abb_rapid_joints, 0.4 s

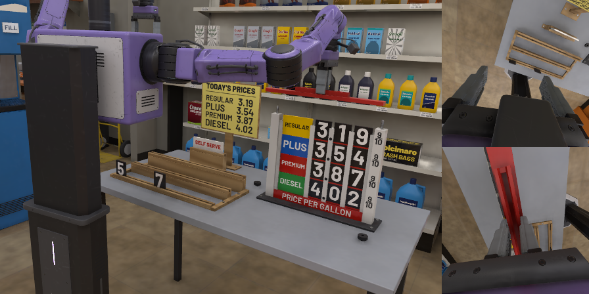R joints 85 90 118 87 -31 -148 -24, 402 -585 425, 0 1 -100, -98 18 1, 20. L joints 153 16 33 72 9 -111 61, 530 180 564, 0 0 -100, 0 -100 0, 94. Torso joints 821. Base. Camera -872 -810 558, 88 39 -26, 42 -91 4
T_ROB_R: MoveAbsJ [84.5,90.4,117.7,86.7,-30.8,-147.6,-23.6], vmax, fine, tool0;
T_ROB_R: g_MoveTo 19.6;
T_ROB_L: MoveAbsJ [152.9,15.6,33.3,72.2,9.4,-111.4,61.2], vmax, fine, tool0;
T_ROB_L: g_MoveTo 94.0;
Set_torso [821.0];
Set_base [0.0,0.0,0.0];

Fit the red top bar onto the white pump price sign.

T_ROB_R: MoveAbsJ [81.3,86.2,115.4,79.9,-43.1,-135.2,-36.0], vmax, fine, tool0;
T_ROB_R: g_MoveTo 9.7;
T_ROB_L: MoveAbsJ [153.0,15.7,33.3,72.4,9.4,-111.5,61.3], vmax, fine, tool0;
